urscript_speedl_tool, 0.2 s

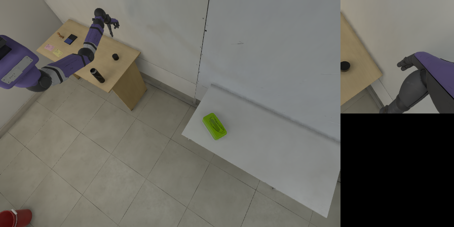R -566 971 1135, -3 99 -14, 18 14 97, 93, tips 15 -10 122, 24 103 119, 6 105 123, -9 32 79, -18 32 71. Base. Camera 1440, -8 94 34, 100 8 0

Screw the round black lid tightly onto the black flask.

speedl(in_tool([0.000, 0.000, 0.000, 0.00, 0.00, 0.00]), a=5)
rq_move(0)
set_thumb([0.000, 0.000, 0.000])
set_index([0.000, 0.000, 0.000])
set_middle([0.000, 0.000, 0.000])
set_ring([0.000, 0.000, 0.000])
set_little([0.000, 0.000, 0.000])
set_base([0.293, 0.000, 0.00])
